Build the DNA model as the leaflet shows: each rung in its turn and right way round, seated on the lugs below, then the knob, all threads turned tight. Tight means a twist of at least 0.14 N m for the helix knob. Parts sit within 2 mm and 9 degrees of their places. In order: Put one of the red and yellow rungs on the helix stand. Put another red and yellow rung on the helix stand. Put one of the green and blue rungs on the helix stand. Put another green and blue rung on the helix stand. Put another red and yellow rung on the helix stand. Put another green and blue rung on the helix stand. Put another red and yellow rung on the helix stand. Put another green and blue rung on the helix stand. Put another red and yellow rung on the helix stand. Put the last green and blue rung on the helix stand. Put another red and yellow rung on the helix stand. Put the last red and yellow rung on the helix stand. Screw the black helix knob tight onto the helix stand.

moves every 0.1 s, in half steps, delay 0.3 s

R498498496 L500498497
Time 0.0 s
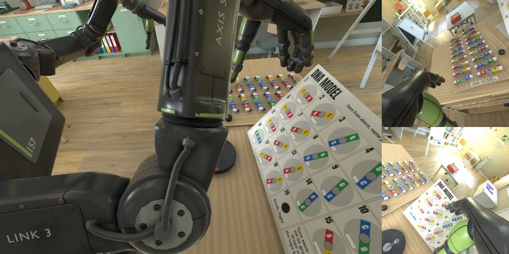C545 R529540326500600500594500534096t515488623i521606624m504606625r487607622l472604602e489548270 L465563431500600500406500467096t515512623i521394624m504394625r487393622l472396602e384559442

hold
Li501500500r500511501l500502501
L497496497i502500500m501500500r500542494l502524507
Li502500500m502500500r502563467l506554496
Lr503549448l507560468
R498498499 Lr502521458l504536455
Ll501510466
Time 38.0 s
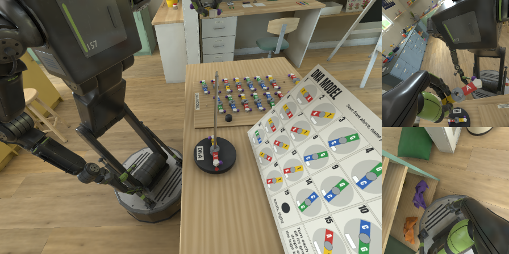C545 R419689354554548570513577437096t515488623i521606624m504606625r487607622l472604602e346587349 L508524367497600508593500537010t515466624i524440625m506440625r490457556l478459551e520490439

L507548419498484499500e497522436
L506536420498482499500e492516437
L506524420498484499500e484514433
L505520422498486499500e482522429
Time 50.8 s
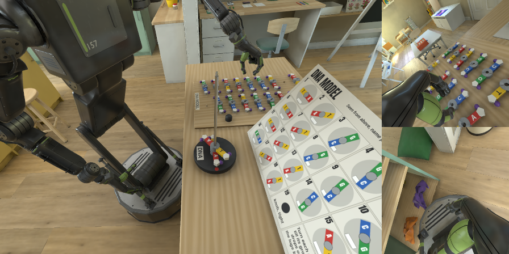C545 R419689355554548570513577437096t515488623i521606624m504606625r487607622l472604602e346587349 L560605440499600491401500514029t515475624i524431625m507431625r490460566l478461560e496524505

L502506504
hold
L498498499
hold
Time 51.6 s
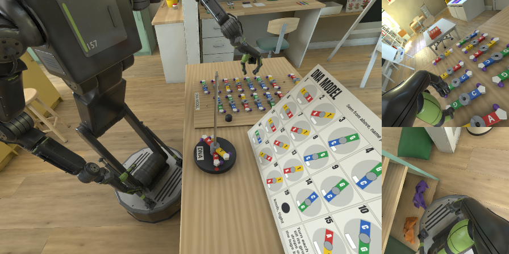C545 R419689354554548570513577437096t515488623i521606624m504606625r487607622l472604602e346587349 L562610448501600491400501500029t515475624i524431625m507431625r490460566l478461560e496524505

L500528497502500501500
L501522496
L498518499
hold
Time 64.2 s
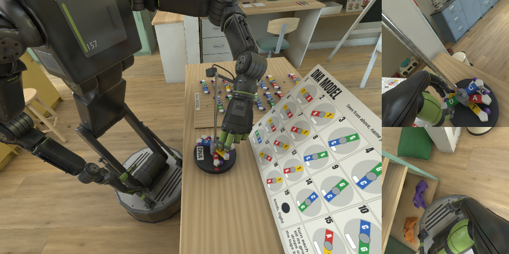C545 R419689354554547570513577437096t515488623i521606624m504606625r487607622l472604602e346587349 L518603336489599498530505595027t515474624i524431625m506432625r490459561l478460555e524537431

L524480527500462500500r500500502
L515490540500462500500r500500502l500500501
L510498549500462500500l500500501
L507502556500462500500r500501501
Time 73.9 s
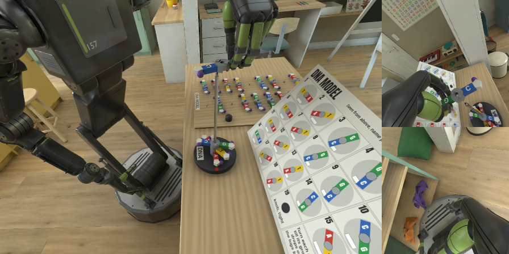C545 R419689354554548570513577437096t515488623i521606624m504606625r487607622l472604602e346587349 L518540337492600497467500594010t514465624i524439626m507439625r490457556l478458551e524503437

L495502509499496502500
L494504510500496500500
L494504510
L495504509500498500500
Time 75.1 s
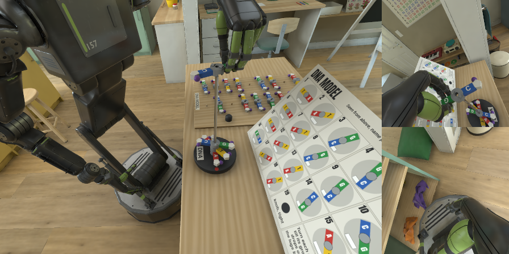C545 R419689354554548570513577437096t515488623i521606624m504606625r487607622l472604602e346587349 L516545341492600496463501593010t514465624i524439626m507439625r490457556l478458551e525504441

L500502503
L499502502
L497502500
L497502497
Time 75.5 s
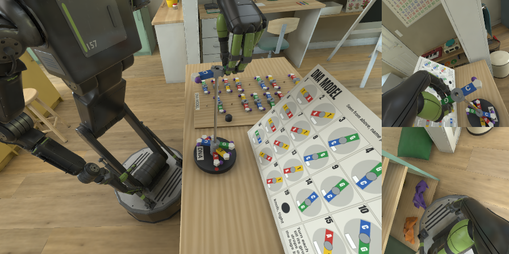C545 R419689354554548570513577437096t515488623i521606624m504606625r487607622l472604602e346587349 L516546341492600496463501593010t515465624i524439626m507439625r490457556l478458551e525505441

L497502497
L500502497
L502502501
L500502506t503480492m499511495
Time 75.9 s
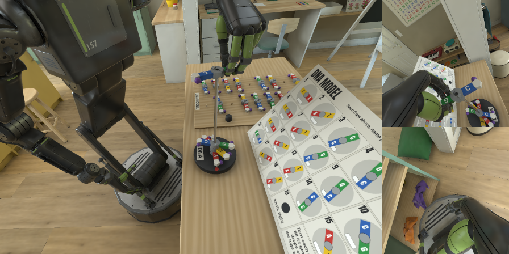C545 R419689354554548570513577437096t515488623i521606624m504606625r487607622l472604602e346587349 L516547341492600496463501593010t514465624i524440626m507439625r490457556l478458551e525505441

L498502509
L498502509
hold
L500502500
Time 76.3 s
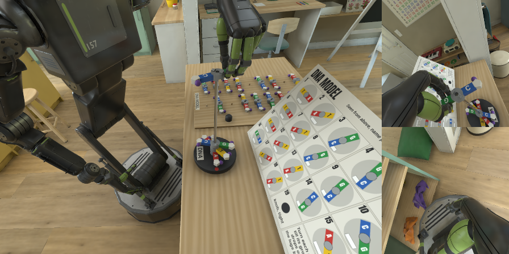C545 R419689354554547570513577437096t515488623i521606624m504606625r487607622l472604602e346587349 L516547341492600495463501593010t515465624i524439626m507439625r490457556l478458551e525505441

L501502496t501481493i498511496
L501502496
hold
L499502502498500499500
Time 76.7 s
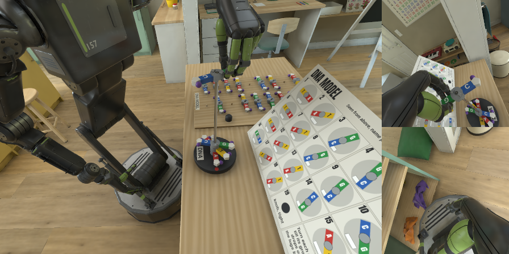C545 R419689354554547570513577437096t515488623i521606624m504606625r487607622l472604602e346587349 L516548341492600496463501593010t516464624i524439626m506439625r490457556l478458551e525506442

L499502504
hold
hold
L500528500500502500500
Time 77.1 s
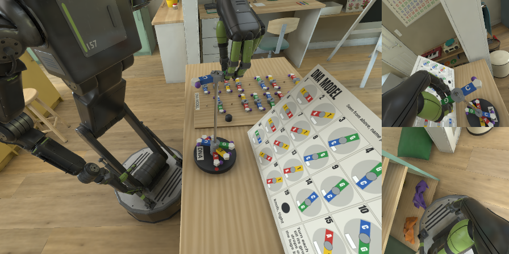C545 R419689354554548570513577437096t515488623i521606624m504606625r487607622l472604602e346587349 L516549341492600495463501593010t515465624i524439625m506439625r490457556l478458551e525506441

L500560500
L502582501500504500500e506540502
L502588501500504500500e504540501
L502592501500504500500e504544501
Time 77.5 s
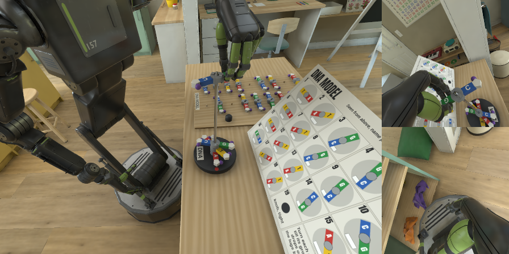C545 R419689354554547570513577437096t515488623i521606624m504606625r487607622l472604602e346587349 L516553341492600495463502593010t515465624i524439625m506439625r490457556l478458551e526510441

L500594500500504500500e503548497
L502592501498504499500e501546496
L502594501500504500500
L502590501500504500500
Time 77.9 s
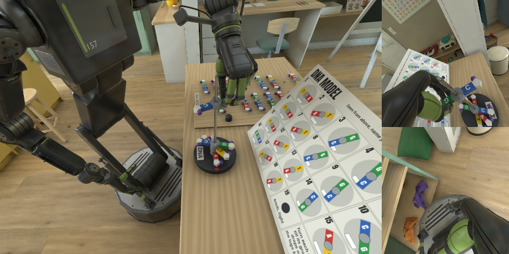C545 R419689354554547570513577437096t515488623i521606624m504606625r487607622l472604602e346587349 L516570341492600496466501594010t515465624i524439625m506439625r490457556l478458551e526516441

L502586501498504499500
L502572501
L502556501500502500500
L500534503500500500500
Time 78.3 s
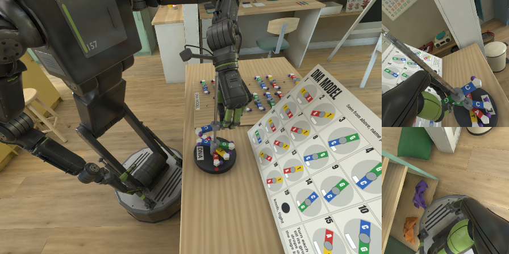C545 R419689354554548570513577437096t515488623i521606624m504606625r487607622l472604602e346587349 L516590341491600496469501595010t515465624i524439625m506439625r490457556l478458551e526527440

L500516503500496500500
L500506503500490500500
L499504504500488500500
L499502504498488499500t500480493i498510497m499510496
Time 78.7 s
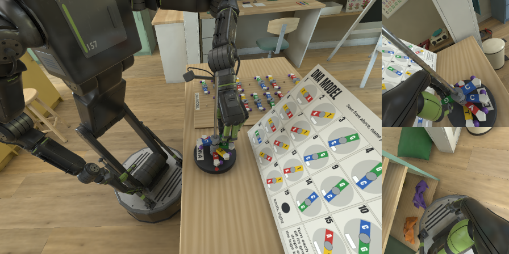C545 R419689354554548570513577437096t515488623i521606624m504606625r487607622l472604602e346587349 L516603341491600496470501595010t516465624i524439625m506439625r490457556l478458551e525535439

L500500503498492499500
L502500501500502500500
L503500500500510500500
L503500500500508500500e503484497
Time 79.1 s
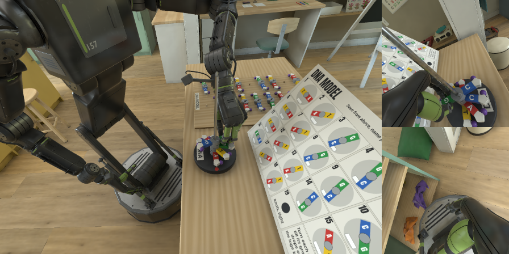C545 R419689354554547570513577437096t515488623i521606624m504606625r487607622l472604602e346587349 L516604341492600495463502593010t515465624i524439625m506439625r490457556l478458551e525537439

Le501490496
hold
hold
Lt500485495i499508498m500508497
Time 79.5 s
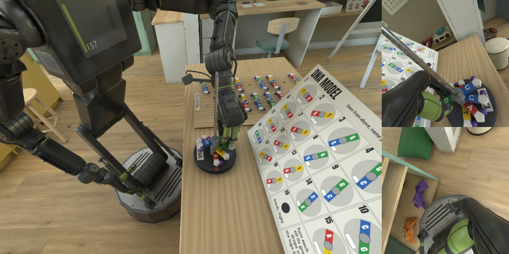C545 R419689354554547570513577437096t515488623i521606624m504606625r487607622l472604602e346587349 L516604341492600495466502594010t515465624i524439626m506439625r490457556l478458551e525536439

Lt500495498i500503499m500503499
Lt500501500i500499500m500499500
Lt500503500i500497500m500497500
Lt499503500i499496500m500496500
hold
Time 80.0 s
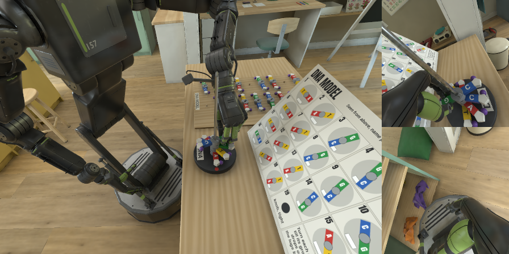C545 R419689354554547570513577437096t515488623i521606624m504606625r487607622l472604602e346587349 L516604341492600495466502594012t515466624i524439626m506439625r490457556l478458551e525535439

L497496500500502500500t500503500m500499500r500501502l500501502
L497496500i500500499m500501500r500502504l500501503
L498494499t500506500i500496500m500496500r500502507l501502506
L502478501i500496500l501500504
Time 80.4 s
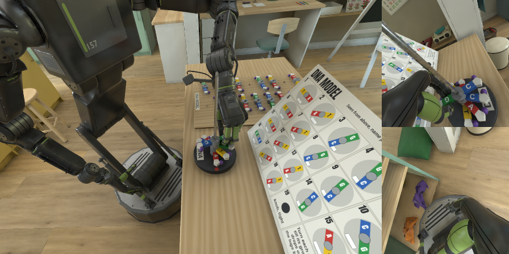C545 R419689354554548570513577437096t515488623i521606624m504606625r487607622l472604602e346587349 L516604341492600495466502594019t515469624i524435626m506435625r490457556l478458551e525535439

L509458505500498500500t500504500r500500503l501500502
L525446511500490500500r500500502l500500502
L543444521500480500500r500500502
L558456540500472500500l500500502
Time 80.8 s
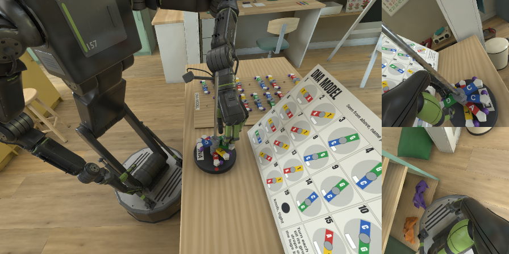C545 R419689354554547570513577437096t515488623i521606624m504606625r487607622l472604602e346587349 L517601341492600495467502594028t515475624i524431626m506431625r490459563l478460556e525534439

L566474558500466500500
L567494572502464501500r500501501l501500501e496492563
L563508579502464501500e493496563
L561514585500464500500e489502565
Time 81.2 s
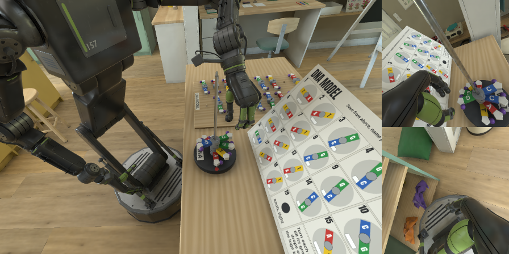C545 R419689354554547570513577437096t515488623i521606624m504606625r487607622l472604602e346586349 L527591347493600494452502588030t515475624i524431626m506431625r490459565l478460558e526529445

L561518588501464498500l500501501e486504565
L561518588501464498500
L560518587502464501500
L562516587502464501500
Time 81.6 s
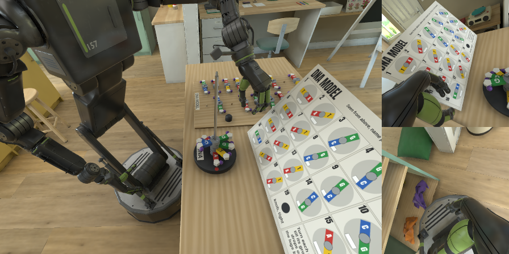C545 R419689354554548570513577437096t515488623i521606624m504606625r487607622l472604602e346587349 L541593364494600492430501571030t515475624i524431626m506431625r490460566l479460559e525529459

L561518585500464500500
L559518584500462500500e484502537
L558518583502462501500e485500532
L553518576503464500500e490500521
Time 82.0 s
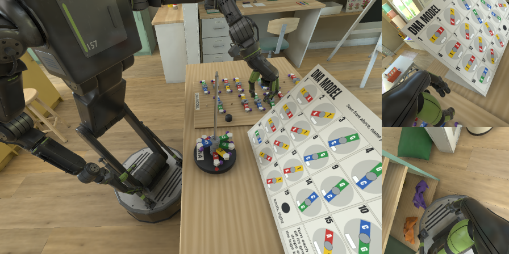C545 R419689354554548570513577437096t515488623i521606624m504606625r487607622l472604602e346587349 L555597383496600492413500550030t515476624i524431626m506431625r490460566l478461560e521530471

L547522568501464498500
L544526559500470500500
L541532557500476500500
L531530543501480498500
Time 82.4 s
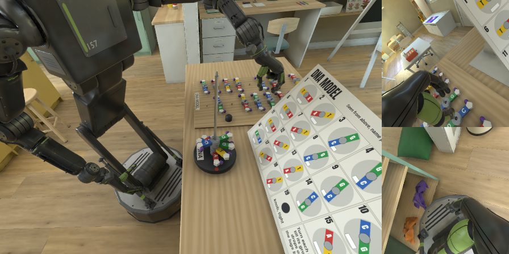C545 R419689354554548570513577437096t515488623i521606624m504606625r487607622l472604602e346587349 L569603401498600491402500521030t515476624i524431626m506431625r490460566l478461560e518531478

L520526528501484498500
L509514514
L502504504500498500500
hold
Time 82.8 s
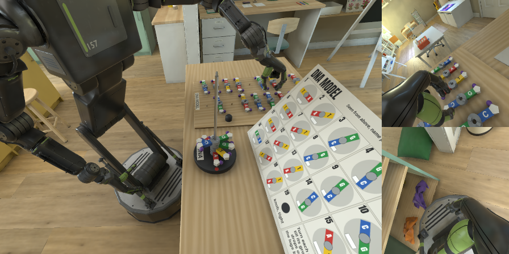C545 R419689354554548570513577437096t515488623i521606624m504606625r487607622l472604602e346587349 L576609410499600491400500507030t515476624i524431626m506431625r490460566l478461560e517533480

hold
hold
hold
L498498496
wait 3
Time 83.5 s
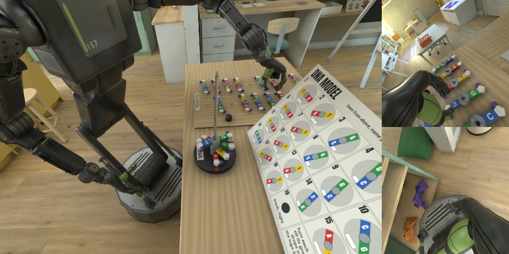C545 R419689354554548570513577437096t515488623i521606624m504606625r487607622l472604602e346587349 L576610412499600491400500505030t515476624i524431626m506431625r490460566l478461560e517534479

L498516499
L497532497
L497536497
L500530497
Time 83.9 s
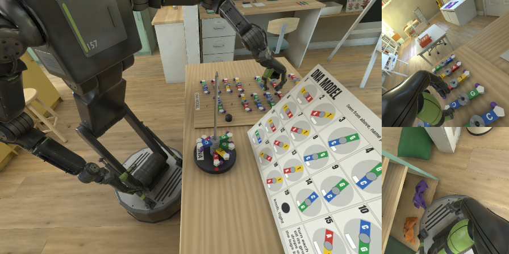C545 R419689354554548570513577437096t515488623i521606624m504606625r487607622l472604602e346587349 L576610411499600491400500505030t515476624i524431626m506431625r490460566l478461560e517534479

L498524499e505506488
L498520499
L500510500
L497504500
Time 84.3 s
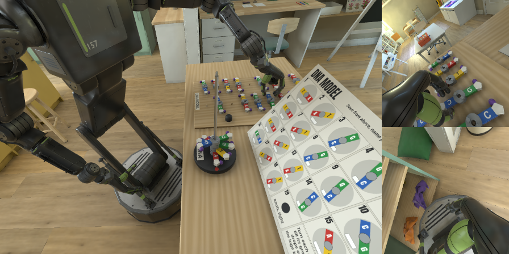C545 R419689354554548570513577437096t515488623i521606624m504606625r487607622l472604602e346587349 L576618411499600491400500505030t515476624i524431626m506431625r490460566l478461560e517537477

hold
Lt500494500i500507500m500506500
Lt500488500i500512500m500512500
Lt500495500i500504500m500504500
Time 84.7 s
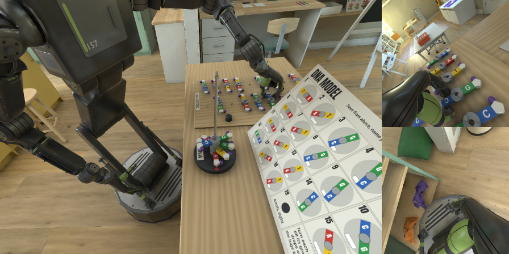C545 R419689354554548570513577437096t515488623i521606624m504606625r487607622l472604602e346587349 L576620411500600491400500505030t515476624i524431626m506431625r490460566l478461560e517538476

Lt501493499i500504499m500503499r500500499l500500499
Lt502486495i499507497m499506497r500500497l501500497
Lt502479492i498511496m499510495
L500494497t502481493r500500497l501499497
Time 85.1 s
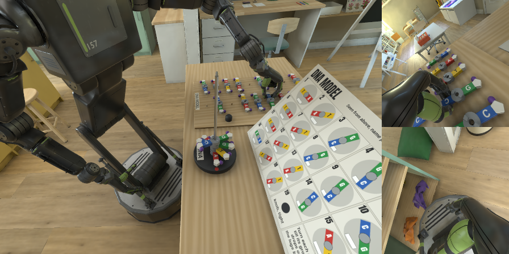C545 R419689354554548570513577437096t515488623i521606624m504606625r487607622l472604602e346587349 L576620411500600491400500505015t515468625i524438626m506438625r490460566l478461560e517538476

L500480497i498511496m500509496r500500497l501499497
L498462499r500500497
L494440495m500509497r500500497l500500498
L486420485500502500500
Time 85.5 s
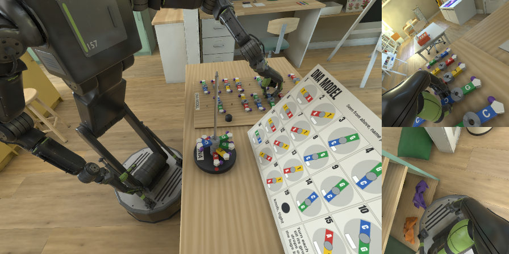C545 R419689354554548570513577437096t515488623i521606624m504606625r487607622l472604602e346587349 L576620411499600491400500505011t515465624i523439625m506439624r490460563l479461556e517538476

L474412469500510500500r500499497l500500498
L463414454500516500500
L455418445502518501500e507468495
L452418442502518501500i499510497r500499499l500499499e509468489
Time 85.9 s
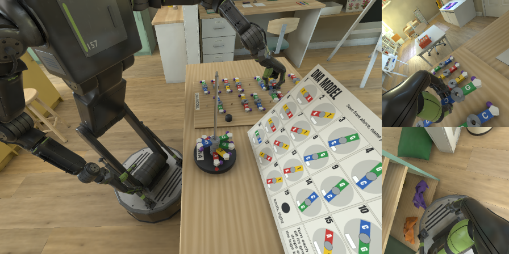C545 R419689354554548570513577437096t515488623i521606624m504606625r487607622l472604602e346587349 L574606409500600491400500506011t515465624i523440625m506440625r490460559l479460554e517533479

L454418441500518500500e509474487
L454418441500518500500e511472481
L452418442500518500500r500499499l500499499
L451420444499518502500
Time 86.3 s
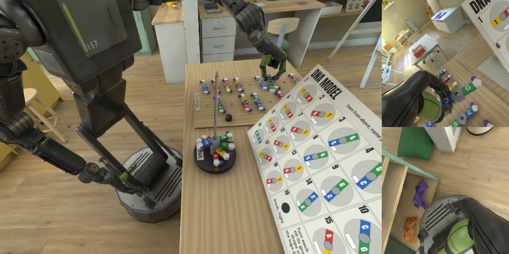C545 R419689354554548570513577437096t515488623i521606624m504606625r487607622l472604602e346587349 L565589398498600492402500519011t515465624i524440625m506440625r490459557l478460552e518527479

L451420441499516502500
L452420442502514501500m499509496r499499499
L452420442502514501500
L452418442500512500500
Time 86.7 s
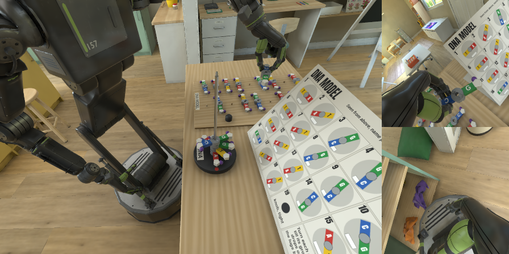C545 R419689354554548570513577437096t515488623i521606624m504606625r487607622l472604602e346587349 L553569384497600491406500533011t515465624i524440625m507440625r490458556l478458551e521520473

L451420441500512500500e511458454
L449424440500512500500e509454447
L448432435500512500500
L443442432499512502500
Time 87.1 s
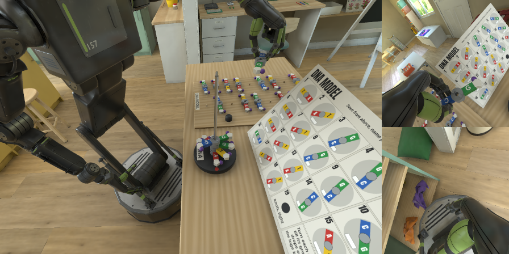C545 R419689354554548570513577437096t515488623i521606624m504606625r487607622l472604602e346587349 L543553372497600492409500542011t515465624i524440625m506440625r490457556l478458551e524512463

L441460430499512502500
L443474432500512500500
L443488434500512500500e497478434
L445496436500512500500
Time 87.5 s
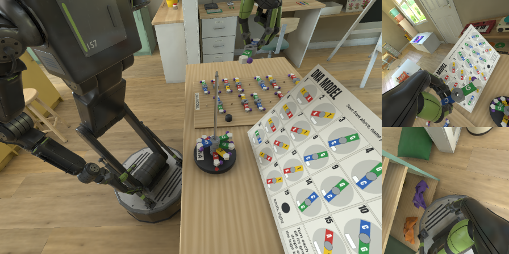C545 R419689354554548570513577437096t515488623i521606624m504606625r487607622l472604602e346586349 L533541360496600492413500549011t515465624i524440625m506440625r490457556l478458551e525506453

L454504446500508500500
L465506461500506500500
L483504480
L494500495
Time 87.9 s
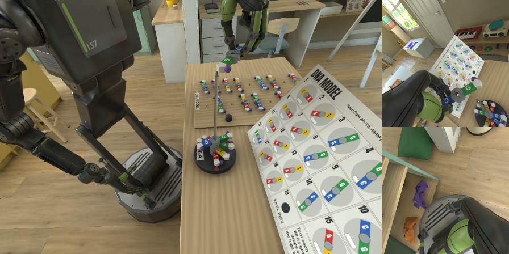C545 R419689354554548570513577437096t515488623i521606624m504606625r487607622l472604602e346587349 L521539346495600494417500556011t515465624i524440625m506440625r490457556l478458551e524502438

L500498503497500500500
hold
hold
hold
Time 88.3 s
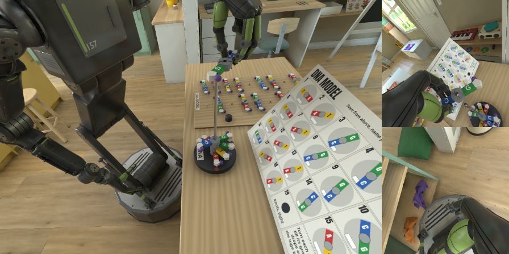C545 R419689354554547570513577437096t515488623i521606624m504606625r487607622l472604602e346587349 L517540342495600493418500558011t515465624i524440625m506440625r490457556l478458551e524502432

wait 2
L500500506
hold
L500498503
hold
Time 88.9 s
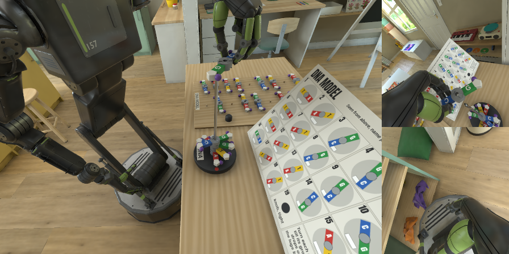C545 R419689354554547570513577437096t515488623i521606624m504606625r487607622l472604602e346587349 L517540342495600493418500558011t515465624i524440625m506440625r490457556l478458551e524502432

hold
L496498502
L495500503
L493500505500498500500
L492502506
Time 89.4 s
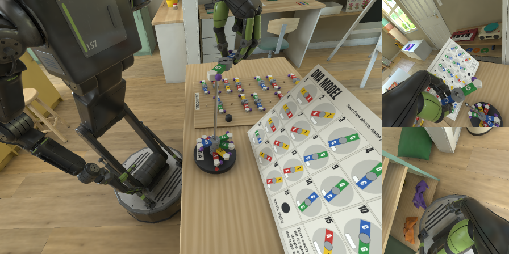C545 R419689354554548570513577437096t515488623i521606624m504606625r487607622l472604602e346587349 L518540342495600493418500558011t515465624i524440625m506440625r490457556l478458551e524502433

L490502505498498499500
L490502505t501482494
L492500503498498499500
L492500503
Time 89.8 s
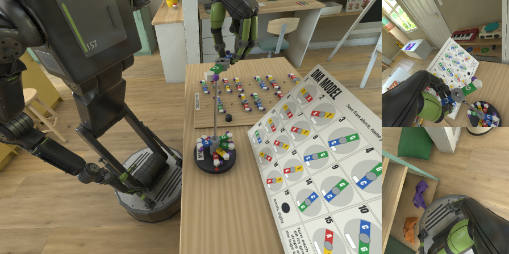C545 R419689354554548570513577437096t515488623i521606624m504606625r487607622l472604602e346587349 L516541343495600493418500557011t515465624i524440625m506440625r490457556l478458551e524502433

L490502505
L492506506
L495508506
L497510503
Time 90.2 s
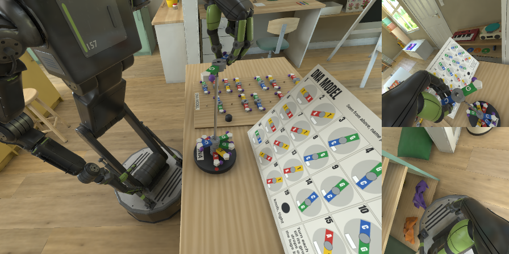C545 R419689354554548570513577437096t515488623i521606624m504606625r487607622l472604602e346587349 L514542343496600492417502556011t514466624i524440625m506440625r490457556l478458551e524502433

L499508502
L499508502
L500508503
L502506501
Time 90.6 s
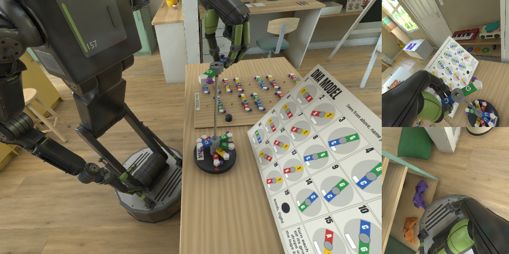C545 R419689354554548570513577437096t515488623i521606624m504606625r487607622l472604602e346587349 L514544344496600492417501556011t514466624i524440625m506440625r490457556l478458551e524503433

L500504503
L500502503
L500502503
L500502500
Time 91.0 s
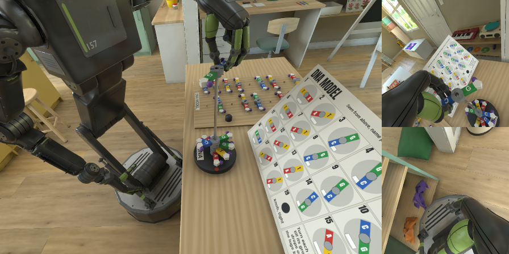C545 R419689354554548570513577437096t515488623i521606624m504606625r487607622l472604602e346587349 L514545344496600492417501556011t514466624i524440625m506440625r490457556l478458551e524504433

L498502499
L500500497
L501502498
hold
